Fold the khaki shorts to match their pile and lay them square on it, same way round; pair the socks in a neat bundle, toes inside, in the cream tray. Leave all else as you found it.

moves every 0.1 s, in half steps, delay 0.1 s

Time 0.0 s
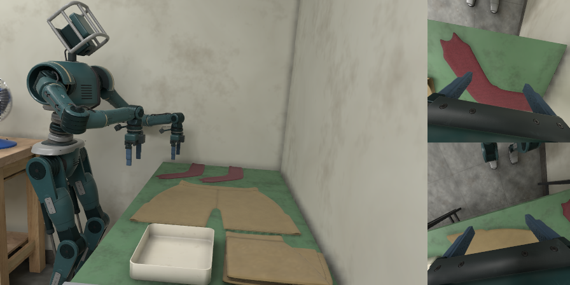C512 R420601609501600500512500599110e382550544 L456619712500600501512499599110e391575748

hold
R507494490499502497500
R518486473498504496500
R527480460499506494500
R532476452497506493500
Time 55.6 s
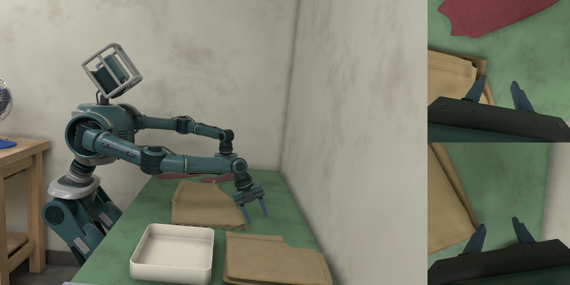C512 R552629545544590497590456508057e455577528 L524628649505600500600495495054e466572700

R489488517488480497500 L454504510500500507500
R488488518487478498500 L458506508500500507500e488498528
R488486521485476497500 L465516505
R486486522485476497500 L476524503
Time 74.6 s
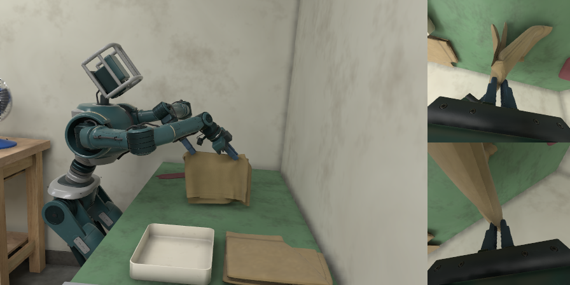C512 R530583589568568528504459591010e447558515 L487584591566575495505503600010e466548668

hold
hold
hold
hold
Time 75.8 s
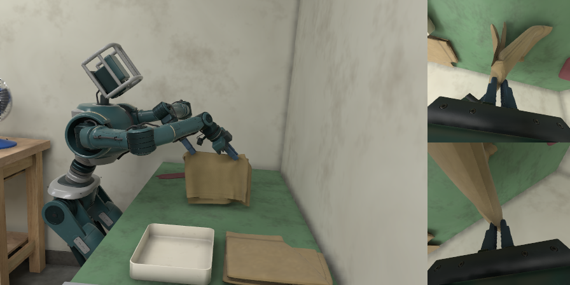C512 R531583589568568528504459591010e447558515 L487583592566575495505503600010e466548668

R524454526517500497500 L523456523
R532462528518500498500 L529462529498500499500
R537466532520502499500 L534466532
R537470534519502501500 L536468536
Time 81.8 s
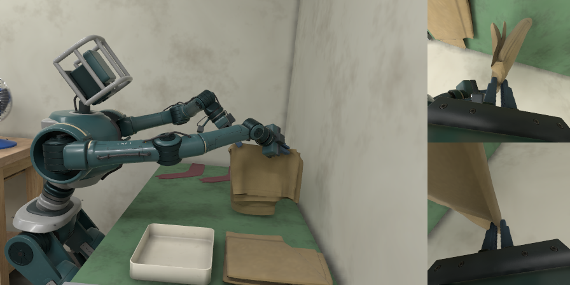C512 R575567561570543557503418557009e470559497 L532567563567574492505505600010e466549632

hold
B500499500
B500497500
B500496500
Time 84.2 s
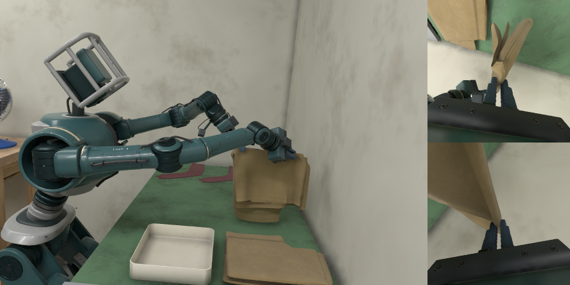C512 R577567543570543557503418557009e472559479 L534567545567574493505505600010e467549614

B501492501
B501492500
B501492500
B501493500
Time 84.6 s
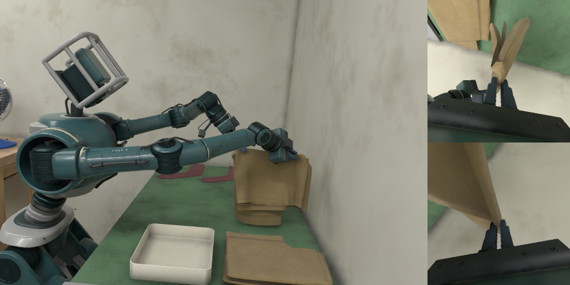C512 R577567539570543557503418557009e473559475 L534567541567574493505505600010e467549610

B501494500
B500495500
B500496501
B500497501
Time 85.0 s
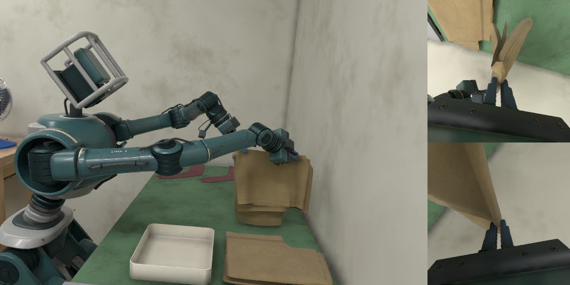C512 R577567537570543557503418557009e473559472 L534567539567574493505505600010e467549607

B501497500
hold
hold
hold
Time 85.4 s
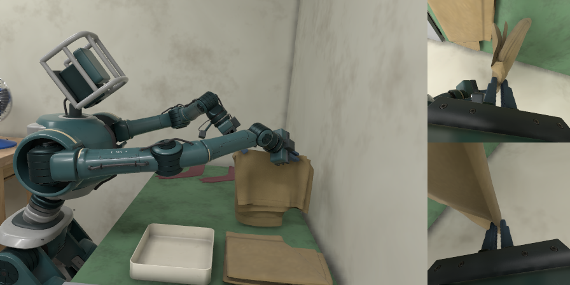C512 R578567536570543557503418557009e473559471 L535567538567574493505505600010e467549606

hold
hold
L500500500
hold
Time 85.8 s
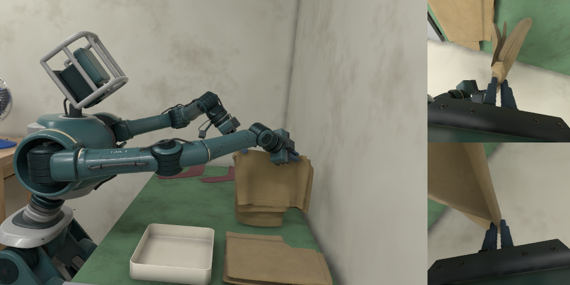C512 R578567536570543557503418557009e473559471 L535567538567574493505505600010e467549606

hold
hold
hold
hold
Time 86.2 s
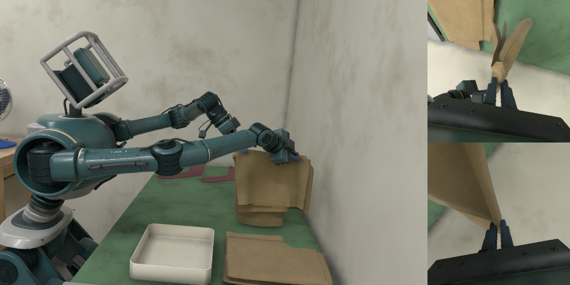C512 R578567536570543557503418557009e473559471 L535567538567574493505505600010e467549606

hold
hold
hold
hold
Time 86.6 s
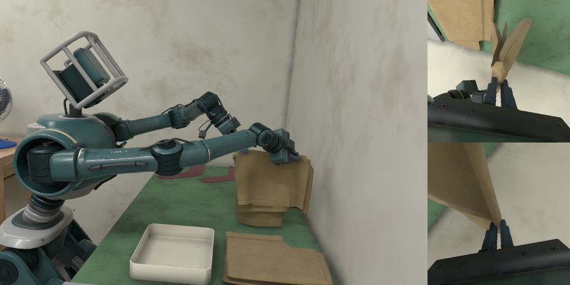C512 R578567536570543557503418557009e473559471 L535567538567574493505505600010e467549606

hold
L500500500
hold
hold
hold
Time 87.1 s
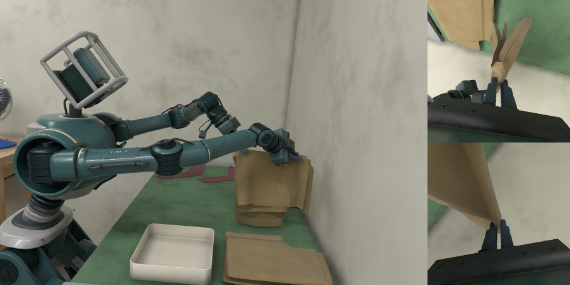C512 R578567536570543557503418557009e473559471 L535567538567574493505505600010e467549606

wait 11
R499500480 L497498483
R498500463498500499500 L497498469
R500500454497498501500 L498500460
R500502457497498501500 L497500462
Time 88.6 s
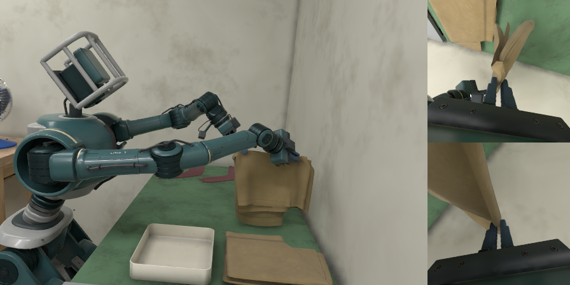C512 R577567531570543557502419558009e474560464 L534567534567574493505505600010e469549602

R498502460497500501500 L496500466
R498502460496500499500 L497500464
R500500461496500499500 L497500464
R500502464497500501500 L496500466
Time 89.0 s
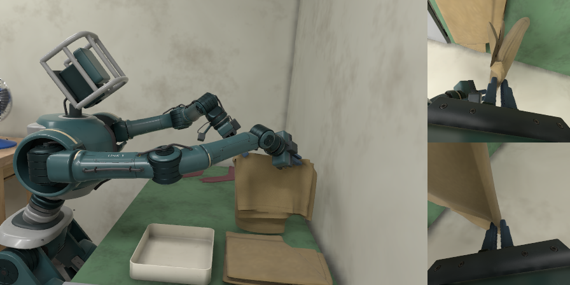C512 R577567523570544556502420560009e474561458 L534567527567574493505505600010e470548597

R499504466497500501500 L497504469
R500508468496500499500 L497508469
R501516469496500499500 L497516472
R500524471496500499500 L498522474
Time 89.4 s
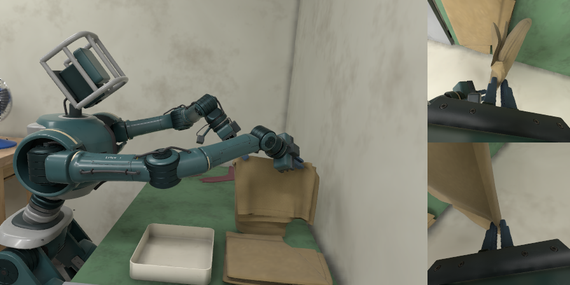C512 R577568515570546555502422562009e473562452 L534568519567574493505505600010e472548591

R499530473494502501500 L497530472e505506482
R499534473 L497534472e505508482
R499538476496500499500 L496536473e504514486
R501540474496500499500 L498540474497500501500e506518484
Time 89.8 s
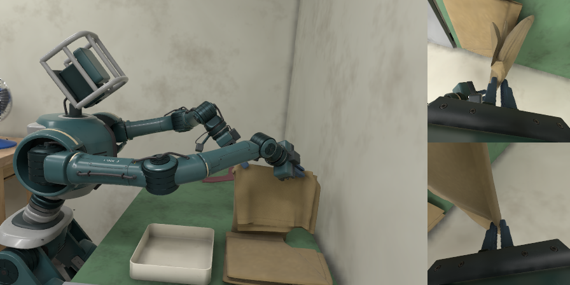C512 R576574509570548553503424565009e473564447 L533574513567574493505505600010e473550587

R498540474494500501500 L497540472
R499538473494500501500 L497540472
R499538473496500499500 L497538472
R500536471496500499500 L497536472
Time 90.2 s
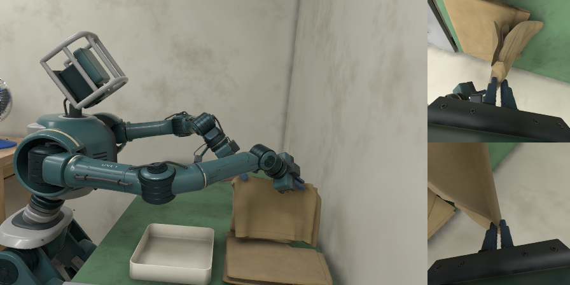C512 R576583504570550551503427568009e472569442 L533583508567574492504506600010e474554583

R500534468496500499500 L498532470
R498532467494500501500 L497532469497500501500
R498532467 L498532467
R498534467496500499500 L497532464497502501500
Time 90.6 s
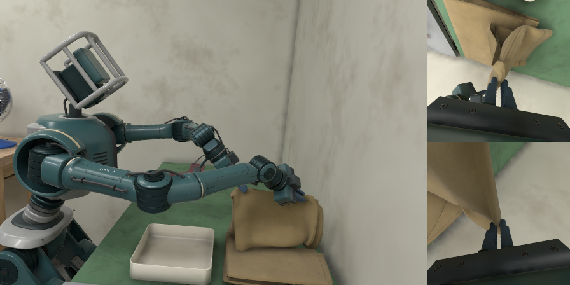C512 R576590497570552549503429570009e470572438 L533590501567574492504507600010e475558577

R499534466496500499500 L497532464
R500532464494500501500 L498532467500502500500
R499532466494500501500 L497532464500504500500
R500530464 L497530464497504501500e499512473
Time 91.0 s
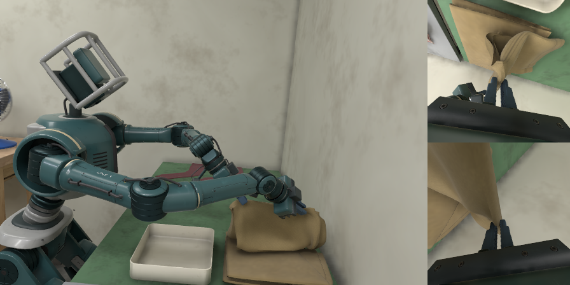C512 R576598489569554548503431573009e468576434 L532598493566574490505508600010e475562571

R499530466496500499500 L497528464e497510472
R498528467494500501500 L498528467498504499500e498514474
R499518480 L499518480e498508484
hold
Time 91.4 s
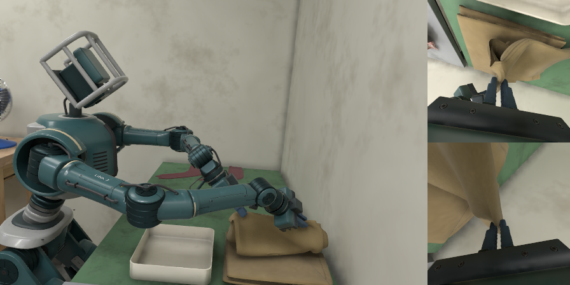C512 R575604482569556546503434575009e467578430 L532604486566574488508509599010e475565565

L497500501499500502500
hold
hold
hold
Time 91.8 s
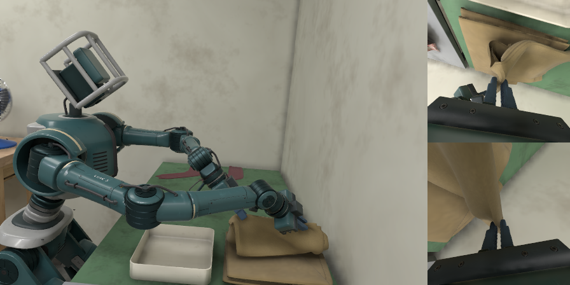C512 R575605481569556546503434575009e467578430 L532605485566574487508510599010e475565564

R500512486498500499500 L500510486500502500500
R499524473496500499500 L500522471498504499500
R501530467494500501500 L499528466498504499500
R501526467494500501500 L498526467497504501500
